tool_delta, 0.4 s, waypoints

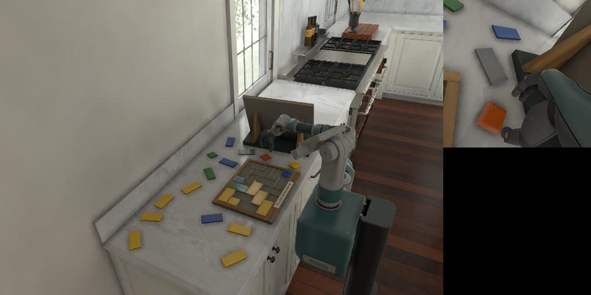R 185 1048 1551, -1 100 0, -51 0 86, 51, tips 15 14 124, 24 80 125, 6 80 125, -10 40 66, -22 39 60. Base. Camera 1110, -4 55 83, 100 6 0

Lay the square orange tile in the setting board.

R502500511500500500501t500499500i500500500m500500500r500500500l500500499 B500500500
